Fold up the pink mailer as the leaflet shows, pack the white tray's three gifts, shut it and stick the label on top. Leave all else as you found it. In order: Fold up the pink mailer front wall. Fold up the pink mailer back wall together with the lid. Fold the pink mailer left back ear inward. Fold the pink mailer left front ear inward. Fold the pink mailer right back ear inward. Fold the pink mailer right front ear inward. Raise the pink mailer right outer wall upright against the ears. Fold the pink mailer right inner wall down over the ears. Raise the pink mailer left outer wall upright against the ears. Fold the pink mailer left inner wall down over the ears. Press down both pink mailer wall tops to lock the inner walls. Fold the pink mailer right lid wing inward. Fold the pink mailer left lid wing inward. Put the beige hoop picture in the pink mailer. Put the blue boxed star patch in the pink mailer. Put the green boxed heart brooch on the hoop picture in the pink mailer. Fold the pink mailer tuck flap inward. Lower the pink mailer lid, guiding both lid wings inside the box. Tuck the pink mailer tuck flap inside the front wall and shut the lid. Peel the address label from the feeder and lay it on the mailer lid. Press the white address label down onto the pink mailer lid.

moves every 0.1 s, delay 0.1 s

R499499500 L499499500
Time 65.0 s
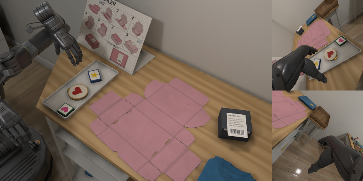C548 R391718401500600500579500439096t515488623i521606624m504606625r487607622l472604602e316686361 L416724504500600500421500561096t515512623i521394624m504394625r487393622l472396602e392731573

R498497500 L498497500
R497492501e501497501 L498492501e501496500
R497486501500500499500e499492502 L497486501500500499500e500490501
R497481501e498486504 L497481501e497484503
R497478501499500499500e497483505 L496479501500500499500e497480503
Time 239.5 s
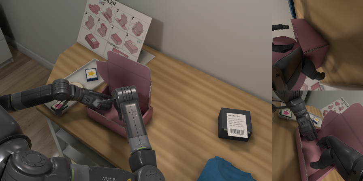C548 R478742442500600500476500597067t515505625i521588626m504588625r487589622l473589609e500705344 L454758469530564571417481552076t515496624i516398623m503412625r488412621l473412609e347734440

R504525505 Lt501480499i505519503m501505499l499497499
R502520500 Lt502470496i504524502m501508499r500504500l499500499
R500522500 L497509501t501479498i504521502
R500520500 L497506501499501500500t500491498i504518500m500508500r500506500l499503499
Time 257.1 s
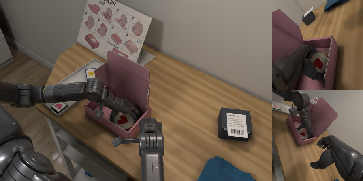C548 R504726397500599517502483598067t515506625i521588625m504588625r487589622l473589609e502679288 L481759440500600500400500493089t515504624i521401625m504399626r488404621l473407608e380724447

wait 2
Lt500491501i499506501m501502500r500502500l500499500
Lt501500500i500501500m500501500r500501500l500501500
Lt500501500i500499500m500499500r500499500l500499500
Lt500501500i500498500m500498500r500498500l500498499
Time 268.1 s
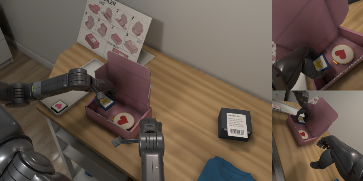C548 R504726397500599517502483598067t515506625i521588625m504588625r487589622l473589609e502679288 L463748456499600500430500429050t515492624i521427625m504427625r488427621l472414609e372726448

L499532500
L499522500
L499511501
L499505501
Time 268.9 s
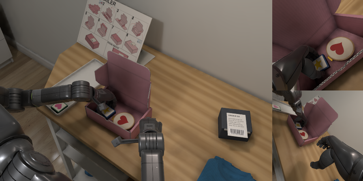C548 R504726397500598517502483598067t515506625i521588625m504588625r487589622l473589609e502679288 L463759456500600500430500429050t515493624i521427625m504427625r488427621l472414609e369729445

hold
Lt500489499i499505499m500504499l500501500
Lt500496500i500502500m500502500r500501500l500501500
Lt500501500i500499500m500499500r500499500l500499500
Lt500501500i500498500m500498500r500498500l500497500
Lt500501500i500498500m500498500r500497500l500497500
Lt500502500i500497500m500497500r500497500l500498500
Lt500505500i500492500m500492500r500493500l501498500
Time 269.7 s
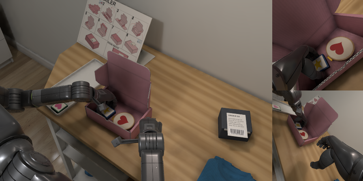C548 R504726397500598517502483598067t515506625i521588625m504588625r487589622l473589609e502679288 L463759456499600500430500429055t515495624i521425625m504425625r488424621l472412609e369729445

Lt500509500i500481500m500480500r500484500l501494498
Lt500509500i500477499m500478500r500483500l500491497
Lt500504500i500480498m500479498l500494498
Lt500499500i500496500m500486498l499497499
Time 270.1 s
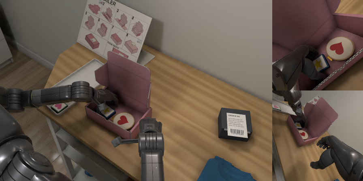C548 R504726397500598517502483598067t515506625i521588625m504588625r487589622l473589609e502679288 L463759456499600501430500429088t515505624i521401624m504403625r487407622l473405607e369729445

Lt500496500i500504501m500494499
Li500506501m500505501
Lm500509502
Lt500495501i500504501m500504502
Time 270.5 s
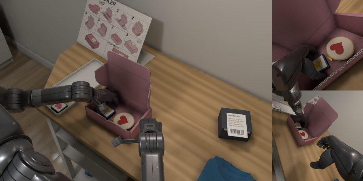C548 R504726397500598517502483598067t515506625i521588625m504588625r487589622l473589609e502679288 L463759456499600500430500429082t515501624i521405625m504402625r487406622l472404607e369729445

Lt500499500i500501500m500505501
Lm500505500
L499497500
L499491500t500501500m500504500
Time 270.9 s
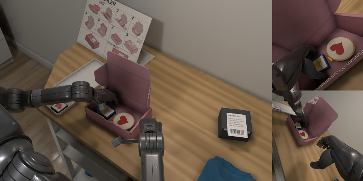C548 R504726397500598517502483598067t515506625i521588625m504588625r487589622l473589609e502679288 L463759456499600500430500429078t515499624i521406625m504406625r487406622l472404607e369729445

L499481500m500501500
L499471499m500499500
L496461497
L492455495e509491510
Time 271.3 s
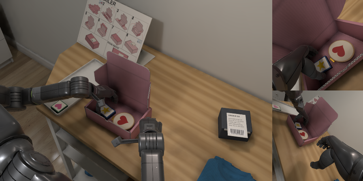C548 R504726397500599517502483598067t515506625i521588625m504588625r487589622l473589609e502679288 L462746455500600500430500429079t515500624i521406625m504407625r487406622l472404607e371727447

L480462488e499495508
L467474483e487502504
L456488488500499500500e472506502
L451496499
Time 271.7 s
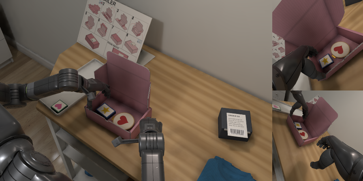C548 R504726397500599517502483598067t515506625i521588625m504588625r487589622l473589609e502679288 L451737450500600501430501429079t515500625i521406625m504407625r487406622l472404607e367727449

L451500513500498500500
L453500524
L455500528500498501500
L455501526500498501500
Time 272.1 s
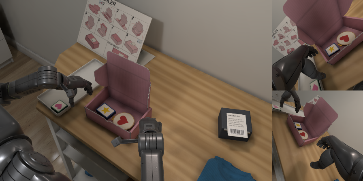C548 R504726397500598517502483598067t515506625i521588625m504588625r487589622l473589609e502679288 L432737457500600501432501427079t515500625i521406625m504407625r487406622l472404607e347726452

L453504518499497501500
L452506510499496500500
L458506504500496500500
L469505501
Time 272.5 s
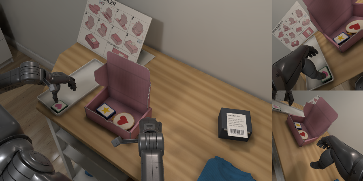C548 R503726397500598517502483598067t515506625i521588625m504588625r487589622l473589609e502679288 L414739462500600500435500424079t515500625i521406625m504407625r487406622l472404607e325722451

L484503500
L495501500500499501500
hold
hold
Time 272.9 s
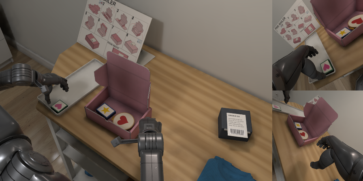C548 R504726397500599517502483598067t515506625i521588625m504588625r487589622l473589609e502679288 L410740462499600501436500423079t515500625i521406625m504407625r487406622l472404607e321721450

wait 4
L500500501
L500501501
L500501501
hold
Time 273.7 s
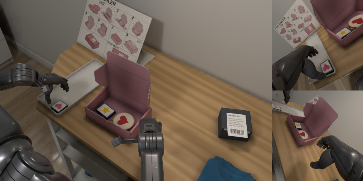C548 R504726397500598517502483598067t515506625i521588625m504588625r487589622l473589609e502679288 L410740462499600501436500423079t515500625i521406625m504407625r487406622l472404607e321721450

hold
L501504502497500502500t500498500i500502500m500501500r500502500l500502501
L503510504493500505500t500496500i500504500e508499506
L504515506490500507500t500499500i500501500
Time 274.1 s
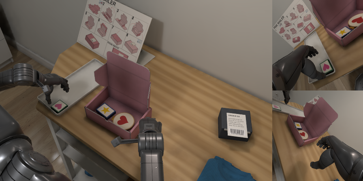C548 R503726397501598517502483598067t515506625i521588625m504588625r487589622l473589609e502679288 L410742462496600496437495423076t515498625i521408625m504407625r488407621l472406607e323721451

L504517507490500508500
L502521505493500506500
L500523502
L499522500
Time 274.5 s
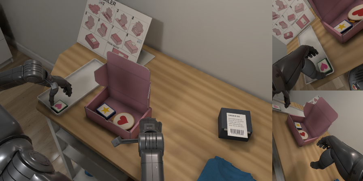C548 R504726397500599517502483598067t515506625i521588625m504588625r487589622l473589609e502679288 L411752464488598486438482424076t515498625i521408625m504407625r488407621l472406608e325722451

L499519500
L500514501
L500511500
L500507500
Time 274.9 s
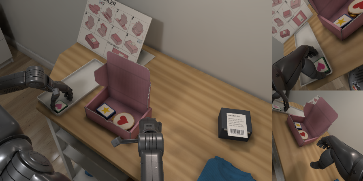C548 R503726397500598517502483598067t515506625i521588625m504588625r487589622l473589609e502679288 L411757464488598487437482424076t515498625i521408625m504407625r488407621l472406608e324723449

L500505501
hold
L499503500
Lt500499500
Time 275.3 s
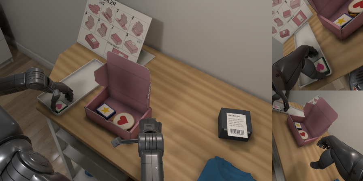C548 R503726397500598517502483598067t515506625i521588625m504588625r487589622l473589609e502679288 L411757464489599488437484424076t515499624i521408625m504408625r488407621l472406608e324723449

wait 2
L500503501i500506500m500505500r500505500l501504501
L501503502498500502500t499500500
L501503503i500507500m500505500r500505500l500504501
L501503503498500502500t500499500i500507500m500505500r500505500l500505501
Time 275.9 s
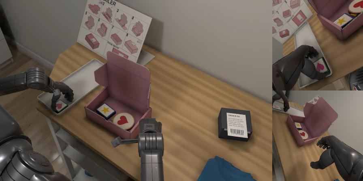C548 R504726397500598517502483598067t515506625i521588625m504588625r487589622l473589609e502679288 L412757465488598487438482424072t515500624i521412625m504413625r488412621l473411609e325723449

L501503502498500502500i500502500m500501500r500506500l500505500
L501503502497500503500t501493501i500503501r500505500l500505500
L501503502t501492501i500503501m499500500
L500503502497500502500t500491500i500504500m500502500r500499500l500499500
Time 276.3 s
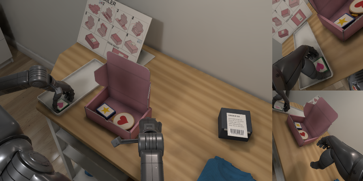C548 R503726397500598517502483598067t515506625i521588625m504588625r487589622l473589609e502679288 L413757466487598485438480424063t515494625i521417625m504415625r488418622l473417609e327723450

L500503501498500502500t500494500i500503500r500502500l500502500
L499502500t500495500i500504500m500503500r500504500l500504500
L498495500t500495499i500505500m500504500r500506500l500506500
L498489499i500505500m500504500r500505500
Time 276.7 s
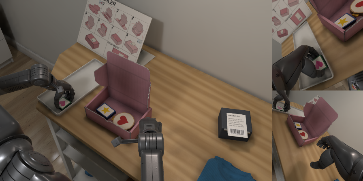C548 R504726397500599517502483598067t515506625i521588625m504588625r487589622l473589609e502679288 L412756466486598483438478424052t515487624i521421625m504419625r488423622l473421609e327723450

L499489501i500501500m500501500r500501500l500501500
L500494501t500502500i500496500m500498500r500494500l500495500
hold
Ll500495500
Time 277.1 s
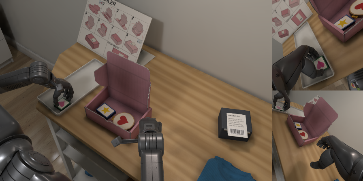C548 R504726397500598517502483598067t515506625i521588625m504588625r487589622l473589609e502679288 L412754466485597483438478425053t515487624i521419625m504418625r488419622l473418609e328723451

hold
L499497500501500499500t500505500i500495500m500495500r500495500l500494500
L499493499504500497500t500508500i500492500m500493500r500493500
L498487498507500494500r500494500
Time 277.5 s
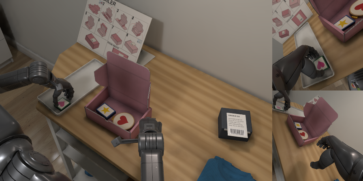C548 R504726397500599517502483598067t515506625i521588625m504588625r487589622l473589609e502679288 L412753466487598485438480424063t515492624i521414625m504414625r488414622l472411609e327723451

L497483497510500491500i500497500l500498499
L497482497510500491500
L498486497508501493500
L499491499505500496500
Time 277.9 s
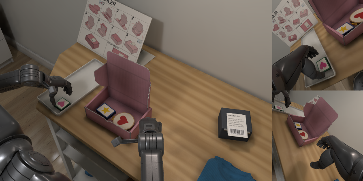C548 R503726397500598517502483598067t515506625i521588625m504588625r487589622l473589609e502679288 L412746465499600499436499423069t515495624i521411625m504411625r488411622l472409608e322721449

L499496500502500498500
hold
hold
L499507502500499500500r500499500l500499500
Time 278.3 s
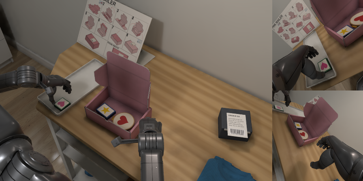C548 R504726397500598517502483598067t515506625i521588625m504588625r487589622l473589609e502679288 L412746465500600500436500423069t515495624i521411625m504411625r488411622l472409608e321721449

L499514503500498500500
L499520502500498500500
L500522501
L500521501
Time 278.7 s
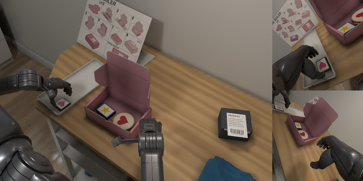C548 R503726397500598517502483598067t515506625i521588625m504588625r487589622l473589609e502679288 L411753466500600500438500422070t515496624i521411625m504411625r487410622l472408608e319722446

L500518500
L500513500
L499509500
L499504501
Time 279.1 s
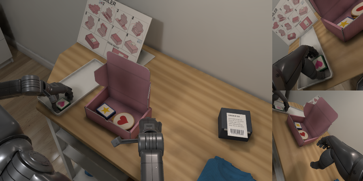C548 R503726397500598517502483598067t515506625i521588625m504588625r487589622l473589609e502679288 L411759466500600500438500421070t515496624i521411625m504411625r487410622l472408608e318723444

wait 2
Lt500496500i500504500m500503500r500503500l500505501
Lt500494500i500506500m500505500r500505500l500507501
Lt500494500i500506500r500505500l500506500
Lt500494500i500506500m500505500r500505500l500505500
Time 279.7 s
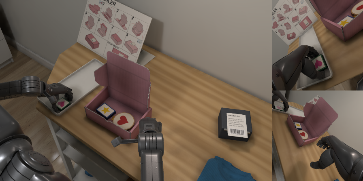C548 R503726397500598517502483598067t515506625i521588625m504588625r487589622l473589609e502679288 L411759466500600500438500421061t515491624i521416625m504415625r488414622l472414609e318723444

Lt500495500i500506500m500505500r500505500l500505500
Lt500495500i500505500m500505500r500505500l500506500
Lt500501500i500500501m500504500r500505500l500505500
Lt500500501m500499500r500505500
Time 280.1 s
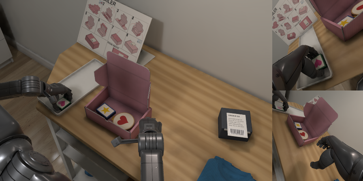C548 R503726397500598517502483598067t515506625i521588625m504588625r487589622l473589609e502679288 L411759466500600500438500421053t515488624i521420625m504420625r488420622l472422609e318723444

Lt500494500i500503500m500500501r500505500
Lt500487499i500506499m500502500r500502500
Lt501484498i500508499m500504500r500502500
Lt500485498m500503499r500503499
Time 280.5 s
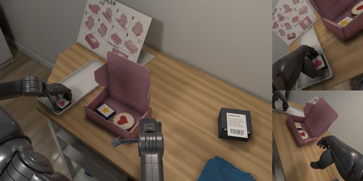C548 R503726397500598517502483598067t515506625i521588625m504588625r487589622l473589609e502679288 L411759466500600500438500421051t516487625i521421626m504421625r487422622l472423609e318723444

Lt500484498i500509499m500504499l500502500
hold
hold
hold
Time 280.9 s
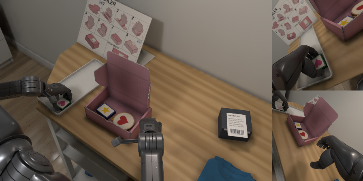C548 R503726397500598517502483598067t515506625i521588625m504588625r487589622l473589609e502679288 L411759466500600500438500421050t516487624i521421626m504421625r487422621l472425609e318723444

L500499500
L500491500e502498506
L501481501e504497509
L503468501e510496513
L508460500
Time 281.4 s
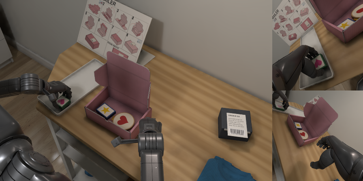C548 R503726397501598517502483598067t515506625i521588625m504588625r487589622l473589609e502679288 L412750466500600501438500421050t516487624i521421626m504421625r487422621l472425609e319722447

L523461500
L540467499
L551477492
L554486484500501501500
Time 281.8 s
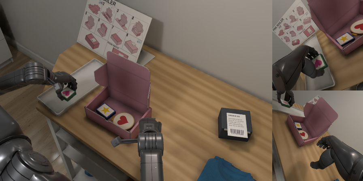C548 R504726397501599517502483598067t515506625i521588625m504588625r487589622l473589609e502679288 L428738464500600500438500422050t516487624i521421626m504421625r487422621l472425609e339725452

L553494476
L551497471
L549499470
L551500471500501499500e552498486
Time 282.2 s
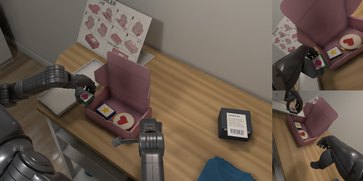C548 R504726397500599517502483598067t515506625i521588625m504588625r487589622l473589609e502679288 L447737454499600500437500422050t516487624i521421626m504421625r487422621l472425609e364728448

L552500476e550494487
L554500480t499485498r501503500e549490486
L555499484
L554499485
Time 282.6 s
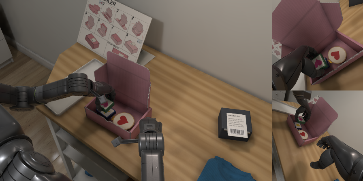C548 R504726397500598517502483598067t515506625i521588625m504588625r487589622l473589609e502679288 L469738446499600500437500422050t515487624i521421626m504421625r488422622l472425609e385724443

L545499487e537482491
L532500491e526482500
L516499497e513488503
Le505496501
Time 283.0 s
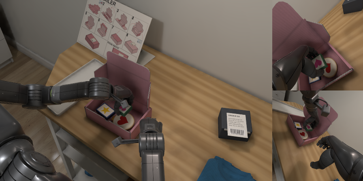C548 R504726397500599517502483598067t515506625i521588625m504588625r487589622l473589609e502679288 L484738442499600501437500422050t515487624i521421626m504421625r488422622l472425609e396718441

hold
hold
hold
hold
hold
